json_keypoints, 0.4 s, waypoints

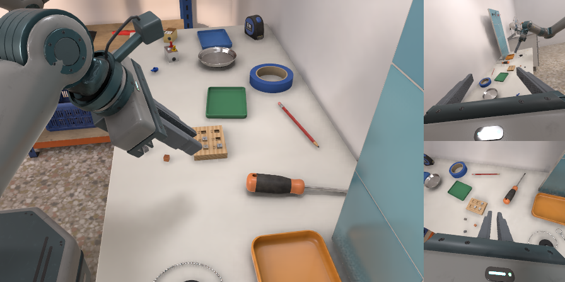R 670 -207 128, 51 34 -79, 24 -94 -25, 15. L 599 417 262, 45 -88 -14, -89 -43 -18, 128. Camera 660 -626 473, 8 76 -64, 99 -12 -2
{"right": {"points": [608.3, -248.2, 222.6, 665.7, -190.5, 132.6, 674.1, -223.5, 123.7]}, "left": {"points": [544.6, 523.0, 279.2, 533.4, 385.8, 248.8, 664.5, 448.9, 275.4]}}

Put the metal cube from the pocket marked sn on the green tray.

{"right": {"points": [665.6, -102.1, 177.9, 706.8, -84.5, 65.2, 706.1, -119.6, 64.9]}, "left": {"points": [544.4, 523.6, 279.0, 533.2, 386.4, 248.6, 664.3, 449.5, 275.5]}}
